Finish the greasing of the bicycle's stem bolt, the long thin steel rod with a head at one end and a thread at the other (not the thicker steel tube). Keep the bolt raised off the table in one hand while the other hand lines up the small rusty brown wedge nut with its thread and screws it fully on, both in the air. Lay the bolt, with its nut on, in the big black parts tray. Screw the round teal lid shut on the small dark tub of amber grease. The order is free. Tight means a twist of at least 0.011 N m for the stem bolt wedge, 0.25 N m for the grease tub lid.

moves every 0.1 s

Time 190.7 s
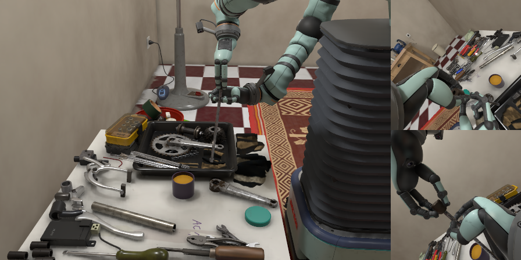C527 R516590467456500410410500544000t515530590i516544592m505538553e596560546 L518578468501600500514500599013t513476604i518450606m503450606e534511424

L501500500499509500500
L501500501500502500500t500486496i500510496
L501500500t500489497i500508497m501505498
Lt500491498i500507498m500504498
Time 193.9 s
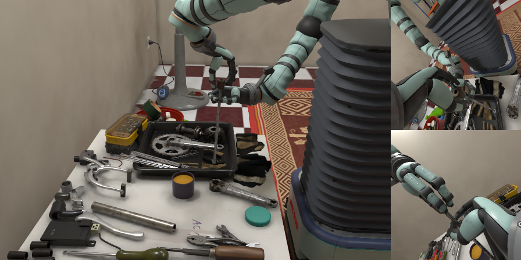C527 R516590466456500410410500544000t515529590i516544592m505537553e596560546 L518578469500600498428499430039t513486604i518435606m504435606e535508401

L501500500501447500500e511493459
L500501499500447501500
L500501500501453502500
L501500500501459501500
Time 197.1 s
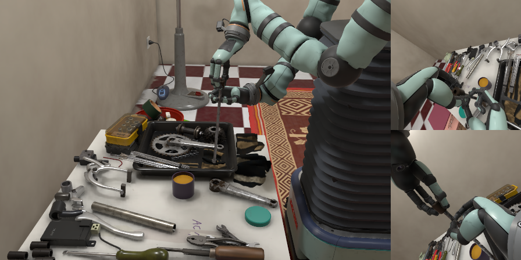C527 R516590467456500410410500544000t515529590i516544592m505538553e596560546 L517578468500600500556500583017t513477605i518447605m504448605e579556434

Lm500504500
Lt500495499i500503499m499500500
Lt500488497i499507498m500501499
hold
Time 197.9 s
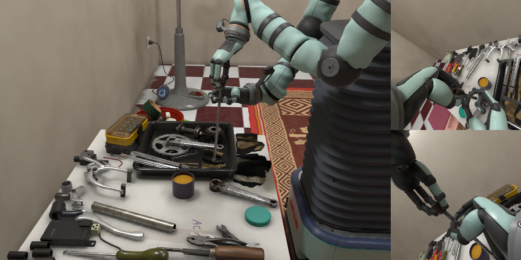C527 R516590467456500410410500544000t515529590i516544592m505538553e596560546 L518578468500600500556500583014t513475604i518448605m503448605e579556434

Lt501489497i499508497
Li499507498
L500501500500510500500e496500489
L500501501500525500500e489500468
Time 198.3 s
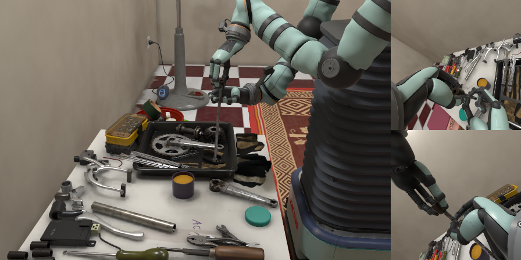C527 R516590467456500410410500544000t515529590i516544592m505538553e596560546 L517578468500600500565500576014t513475604i518448605m503449605e578556432

L500500501500538500500i500508498m500504499
L500500501500548500500t501487496i500509497
L501501500500553499500t501485495i499510496m500505498
L502501499500554498500i499511496
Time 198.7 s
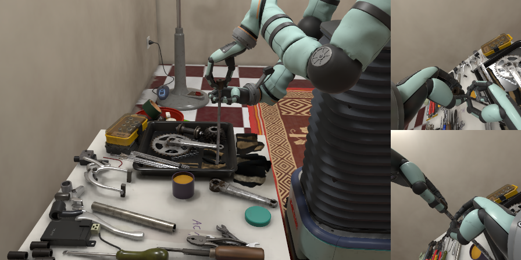C527 R516590466456500410410500544000t515529590i516544592m505537553e596560546 L517578469499600498599501513013t513475604i518449605m503449605e564548405

L502501500501554498500m501505498
L502501500501554498500e477452453
L502500499501554498500
L503500499501554498500
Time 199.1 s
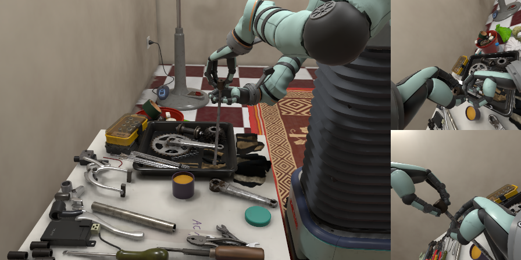C527 R516590466456500410410500544000t515529590i516544592m505537553e596560546 L518579469500600498577499437013t513475604i518449605m504449605e554528384

L503501500501553498500
L501500500501552499500
L500500499501550499500
L499500499501548499500
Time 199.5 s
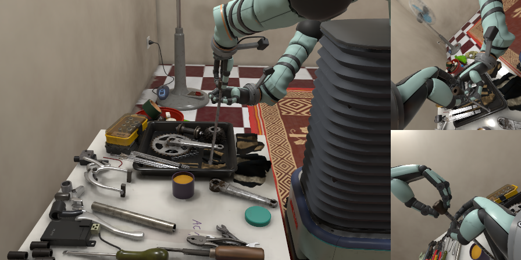C527 R516590466456500410410500544000t515529591i516544591m505537553e596560546 L518579468499600498511498401013t513475604i518449605m504449605e545511382

L499500499501549499500
L501500500501552498500
L502500501501554498500
L502500501500554499500
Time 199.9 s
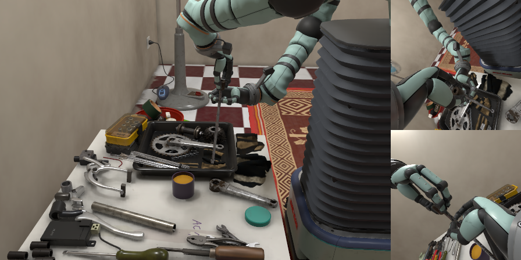C527 R516590466456500410410500544000t515529591i516544591m505537553e596560546 L518579468500600500437499422013t513475604i518449605m504449605e540512393

L502500501500553499500
Rt502510495 L501500500500554499500
L501500500500554500500
L501500500499554500500
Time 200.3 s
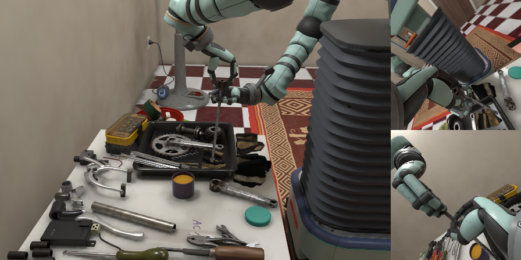C527 R516590467456500410410500544000t515529591i516544591m505537553e596560546 L518578468500600501400500492013t513474604i518449605m504449605e535512411

L501500500499554500500e495492542
L501500500499554500500
L501500500499554500500
L500500500499554500500e500496519
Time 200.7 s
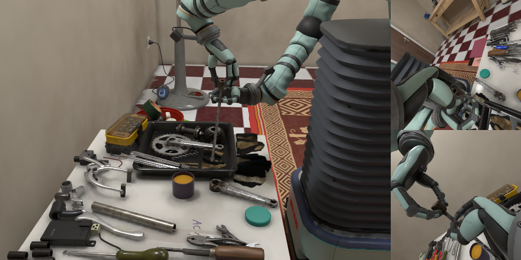C527 R516590466456500410410500544000t515529591i516544591m505537553e596560546 L518578468500600500426500567013t513474604i518449605m504449605e534510425

L500500501499554500500
L500500501499554500500
L501501501500551500500e501504495
L501501500500545500500
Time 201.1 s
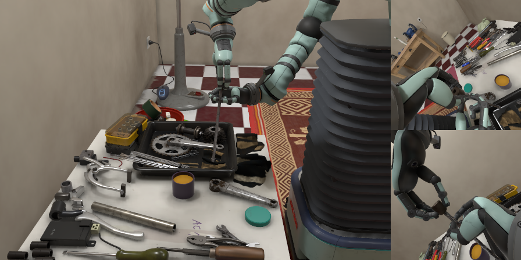C527 R516590467456500410410500544000t515529591i516544591m505537553e596560546 L518578468500600500495500600013t513474604i518449605m504449605e534511426

L500500500499534500500e501503491
L501500500499517500500t502485495
hold
hold
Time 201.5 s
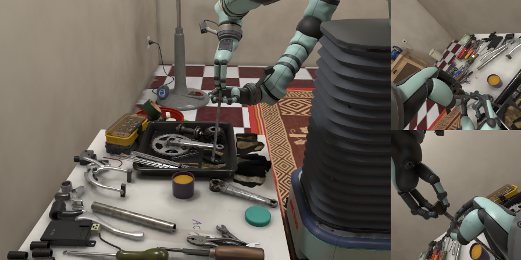C527 R516590466456500410410500544000t515529591i516544591m505537553e596560546 L518578468500600499518501598013t513474604i518449605m504449605e534512424

Lt502487497i499509497m500505498
Lt501495499i500504499m500502499
Lt499500500i500499500m500499500
Lt499501500m500498500
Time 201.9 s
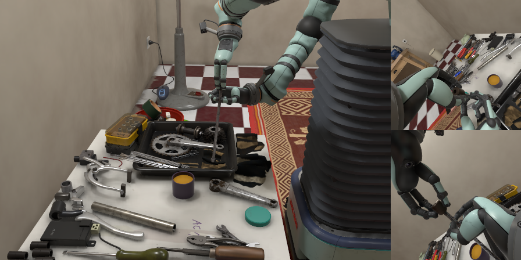C527 R516590466456500410410500544000t515529591i516544591m505537553e596560546 L518578468500600499518501598016t513476604i518447605m504448605e534512424

Lt499501500i500498500m500498500
Lt500502500i500498500m500498500
Rt502510495i501493496 Lt500504500i500495500m500495500
Lt500510500i500490500m500489500
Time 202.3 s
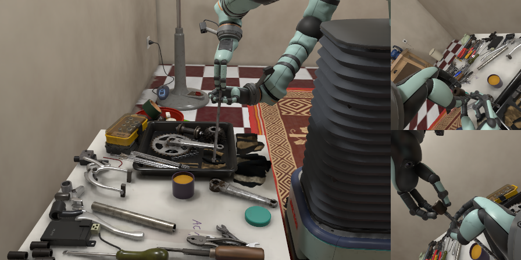C527 R516590467456500410410500544000t515529590i516544591m505537553e596560546 L518578468500600499518501598023t513479605i518444605m504444605e534512424

Lt500508500i500491500
hold
hold
hold
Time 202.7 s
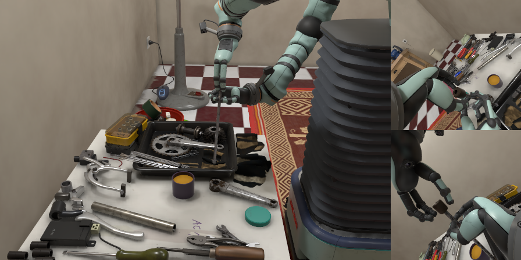C527 R516590467456500410410500544000t515530590i516544592m505538553e596560546 L518578468500600499518501598037t513486604i518436605m503436605e534512424

hold
hold
L500501500500499500500
L500501500500487500500
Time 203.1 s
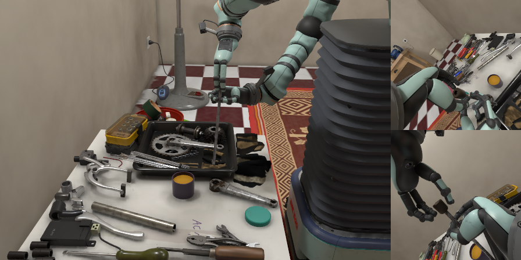C527 R516590466456500410410500544000t515530590i516544592m505538553e596560546 L518578468501600499514501599038t513486604i518436605m503436605e534512424

L501500499500472501500
L502500499500460501500
L502500500500451500500i500499500
L502500500501447500500
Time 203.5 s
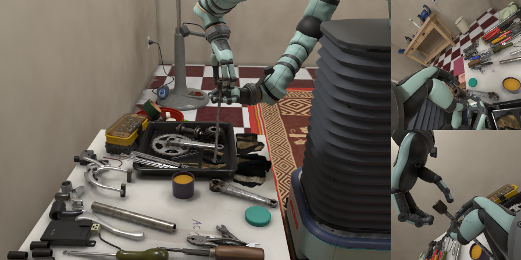C527 R516590467456500410410500544000t515530590i516544592m505538553e596560546 L518578468500600499451501587038t513486604i518436605m504436605e533508429

L501500500500447500500
L501500500500447500500
L502500500500447500500
L502501499501447500500
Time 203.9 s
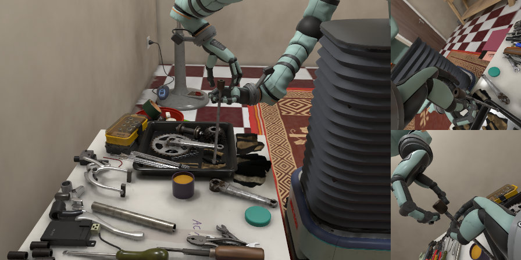C527 R516590467456500410410500544000t515530590i516544592m505538553e596560546 L518578468500600499403500524038t513486604i518435605m504436605e533507423

L501501500501447501500
L501501500500448500500
L501501500500448500500e506501456
L501501500501447501500
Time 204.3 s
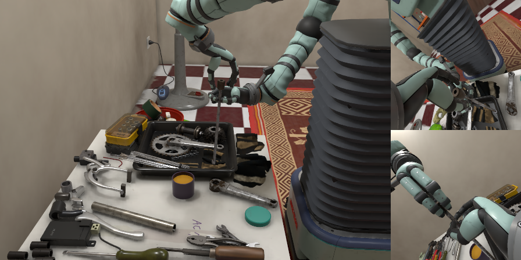C527 R516590466456500410410500544000t515530590i516544592m505538553e596560546 L518578469500600498416499447038t513486604i518435605m504435605e534508407

L501500500501447501500
L501500500501447501500e511492459
L501501500501447501500
L500500500501453501500
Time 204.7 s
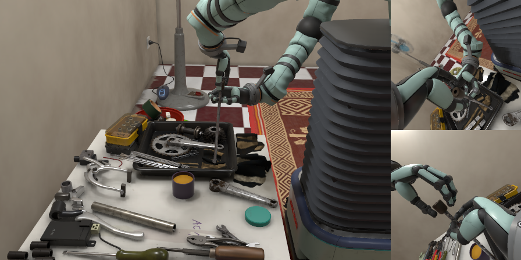C527 R516590466456500410410500544000t515530590i516544592m505538553e596561546 L518579469500600498480498402038t513486604i518435605m504435605e539505389

L501500500501459501500
L503501501501462500500e504493489
L504500502501461500500e517525483
L502500501501458501500e524544484
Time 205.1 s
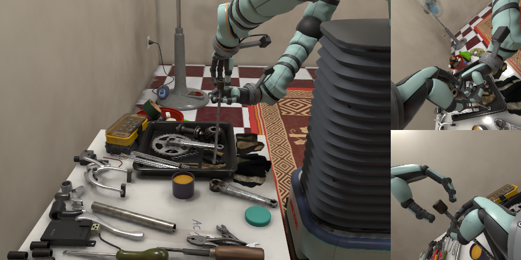C527 R516590466456500410410500544000t515530590i516544592m505538553e596560546 L519578469502600499540498408038t513486604i518435605m504435605e542505383

L499500499500453502500
L499500500500449502500
L499500500500447503500
L499500500499446502500
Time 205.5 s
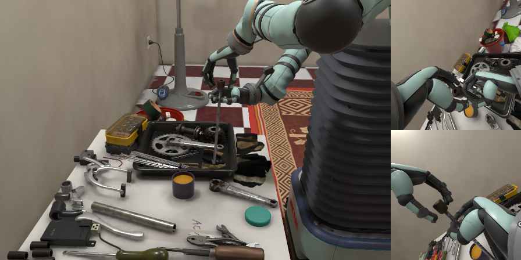C527 R516590466456500410410500544000t515530590i516544592m505538553e596560546 L518579469502600501593499462038t513486604i518435605m504435605e550524385

L500500500499446502500e510541538
L500500499498446502500
L500500499498447502500
L500498501498447502500e548554569
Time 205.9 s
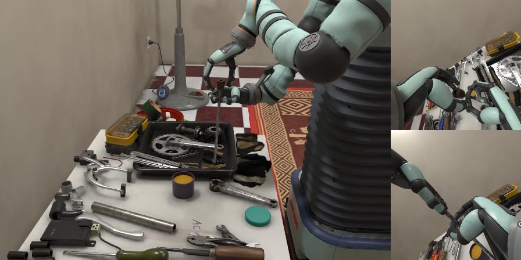C527 R516590466456500410410500544000t515530590i516544592m505538553e596561546 L517578469500600502591499542038t513486604i518435605m504435605e557543403

L501499501498451501500e564549582
L503502498498458500500
L504503497497471500500
L503502498497488501500
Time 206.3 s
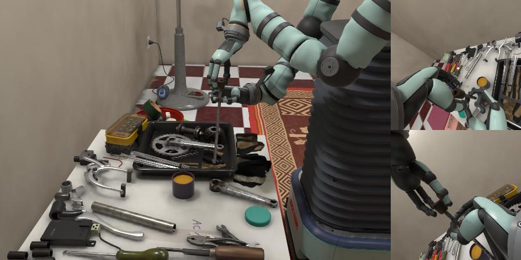C527 R516590467456500410410500544000t515530590i516544592m505538553e596560546 L517578468501600501557499582038t513486605i518435605m504435605e578556433

hold
hold
Lt500499500i500501500
Lt500495500i500505500m500505500
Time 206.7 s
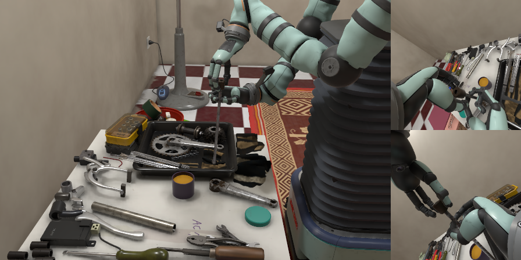C527 R516590467456500410410500544000t515530590i516544592m505538553e596560546 L518578468500600500556500583038t513486605i518436605m504436605e579556434

L500501500
Lt500495500i500505500m500505500
Lt500496500i500505500m500505500
Lt500496500i500505500m500505500
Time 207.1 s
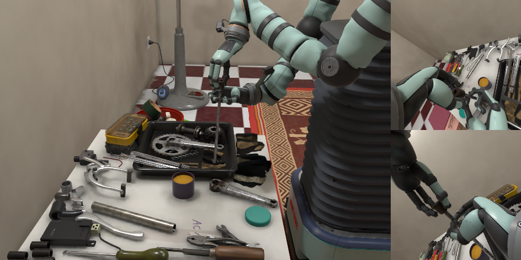C527 R516590467456500410410500544000t515530590i516544592m505538553e596560546 L517578468500600499557500582026t513480605i518442605m504442605e578556434

Lt500496500i500505500m500505500
Lt500496500i500506500m500505500
Lt500495500i500506500m500505500
Lt500495500i500506500m500505500
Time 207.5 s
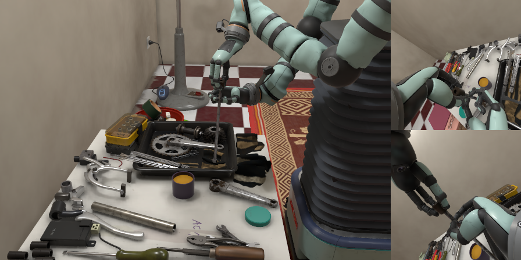C527 R516590467456500410410500544000t515530590i516544592m505538553e596560546 L517578468500600499557500582016t513477605i518448606m504448605e578556434

Lt499500500i499500500m500505500
Lt500497499i499503499m500501500
Lt500490498i499507498m500502499
Lt501484495i500510497m500503498
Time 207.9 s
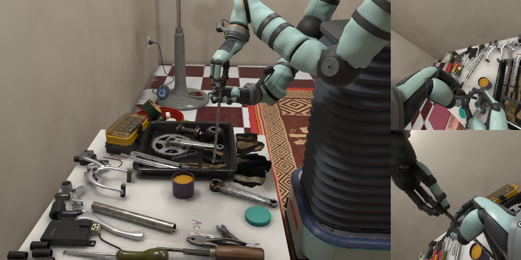C527 R516590467456500410410500544000t515530590i516544592m505538553e596560546 L517578468500600499557500582015t513476605i518449606m503449606e579556434

Lt501486496
L500501500t501486496i499510497m500504498
Lm500505498
Lt501486496
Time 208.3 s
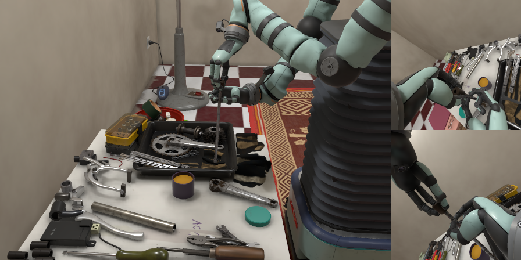C527 R516590467456500410410500544000t515530590i516544592m505538553e596560546 L517578468500600499557500582014t513475605i518449606m503450605e578556434

Li499511496
Lt501485496
hold
Lt501484495
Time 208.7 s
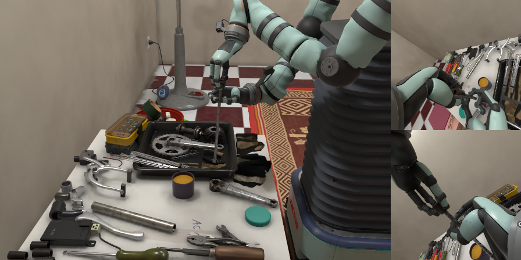C527 R516590467456500410410500544000t515530590i516544592m505538553e596560546 L517578468500600499557500582013t512475605i517449606m503450605e578556434

Li500511496
L500501500500509500500e495501488
L500501501500525500500t502483495m501505498e488500467
L500500501501539500500i499512496
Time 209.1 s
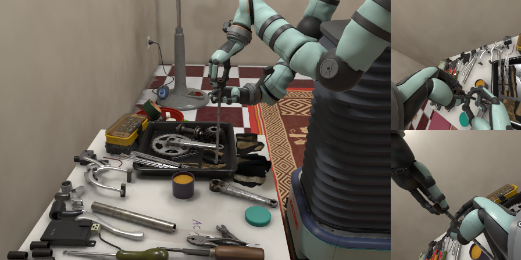C527 R516590467456500410410500544000t515530590i516545592m505538553e596560546 L517578469500600499576501565013t512475605i519450606m503450605e576556427

L501500501501548500500t502482494m501506498
L501501500500552499500
L501502499500553498500
L502501500501554498500e470452443
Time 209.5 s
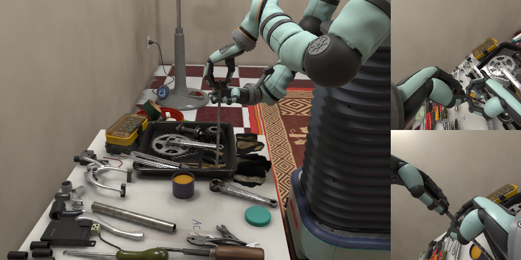C527 R516590466456500410410500544000t515530590i516545592m505538553e596560546 L517579469500600498600500493013t512475605i519450606m504450605e560543398

L503500500501554499500
L502500500501554499500
L502501500501555498500
L502501500501553498500
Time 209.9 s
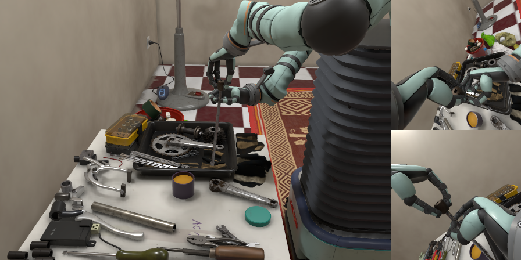C527 R516590466456500410410500544000t515530590i516545592m505538553e596560546 L518579469500600498563498422013t512475605i519450606m504450605e552524382

L502500499501550498500
L501500499501549499500
L499500499501548499500
L499500499501548499500
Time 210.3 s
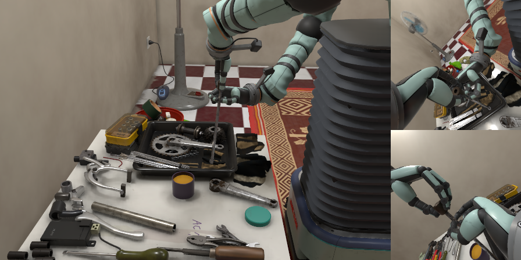C527 R516590466456500410410500544000t515530590i516545592m505538553e596560546 L518579468499600498494498400013t512475605i519450606m504450605e543509384

Ri502491495 L501500500501551498500
L502500501501553498500
L501500501501554499500
L501500500500554500500
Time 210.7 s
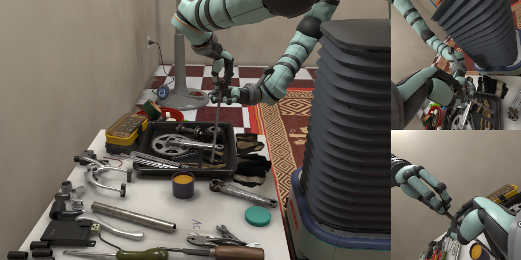C527 R516590466456500410410500544000t515530590i516545592m505538553e596560546 L518579468500600500424500435013t512475605i519450606m504450606e538513397

L501500500500554500500
L501500500499554499500t503482494i498513495m500506497
L501500500499554500500e492493547
L501500501499554500500
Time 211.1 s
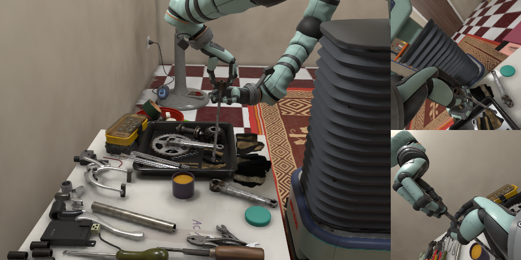C527 R516590466456500410410500544000t515530590i516544592m505538553e596560546 L518579468500600500401500510013t513475605i517449606m504450605e534511416

L501500500499554500500
L500500500499554500500
L500500500500554500500e500495520
L500501500500554500500
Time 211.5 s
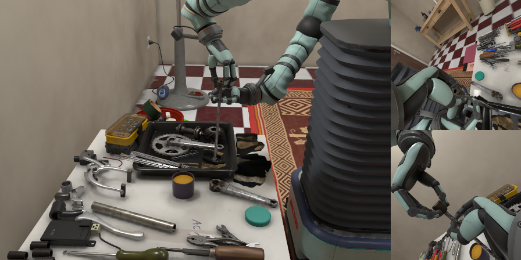C527 R516590467456500410410500544000t515530590i516544592m505538553e596560546 L517579468500600501440500580013t514475605i517449606m503450605e534510427

L500500501499554500500
L501501501499552500500
L501500501500545500500e499503492
L500500501500535501500
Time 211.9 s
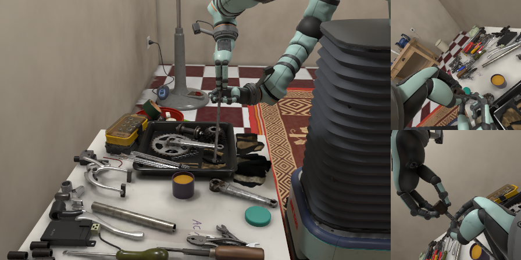C527 R516590466456500410410500544000t515530590i516545592m505538553e596560546 L517579468500600500507500600013t514475605i517449606m503450605e534511426

L501501500500519501500
L501500500500506500500t500482494i500513495
hold
hold
